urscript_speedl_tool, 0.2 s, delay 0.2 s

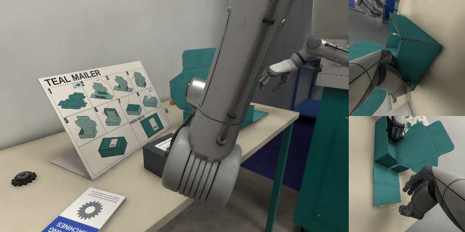R 431 250 986, -14 90 40, -99 -11 -10, 36, tips 14 25 134, 25 77 136, 7 77 135, -12 78 131. L 70 334 780, -44 79 44, -70 1 -71, 4, tips 17 -43 133, 25 -62 135, 7 -63 133, -11 -64 131. Base. Camera 372, 0 36 93, 100 1 0

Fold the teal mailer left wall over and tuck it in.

speedl(in_tool([-0.001, 0.000, 0.002, 0.00, 0.00, 0.00]), a=5) # right
rq_move(165) # right
set_thumb([0.000, 0.000, 0.000]) # right
set_index([0.000, 0.000, 0.000]) # right
set_middle([0.000, 0.000, 0.000]) # right
set_ring([0.000, 0.000, 0.000]) # right
speedl(in_tool([-0.001, -0.001, 0.002, 0.00, 0.00, 0.00]), a=5) # left
rq_move(255) # left
set_thumb([-0.005, 0.044, 0.029]) # left
set_index([0.003, -0.022, 0.011]) # left
set_middle([-0.001, -0.010, 0.007]) # left
set_ring([0.000, -0.006, 0.000]) # left
set_base([0.000, 0.000, 0.00])
